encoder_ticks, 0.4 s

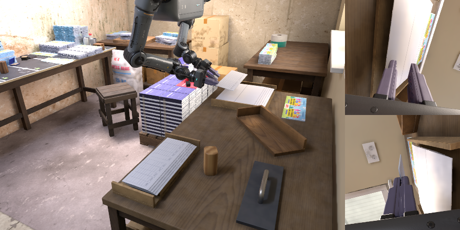R joints -24 7 -73 86 67 17 -83, 224 43 119, 98 15 -16, -16 -2 -99, 1. L joints -52 24 -49 115 61 3 -80, 155 177 106, 85 13 -51, 51 8 86, 22. Torso joints 547. Base. Camera 905 -1260 619, -55 72 -43, 80 60 -3
1776,2125,1215,3025,2810,2242,1106,1,1461,2322,1493,3360,2739,2086,1133,22,547,0,0,2048

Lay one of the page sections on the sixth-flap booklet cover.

1781,2097,1248,2952,2780,2216,1143,0,1461,2322,1493,3360,2740,2086,1133,22,548,0,0,2048
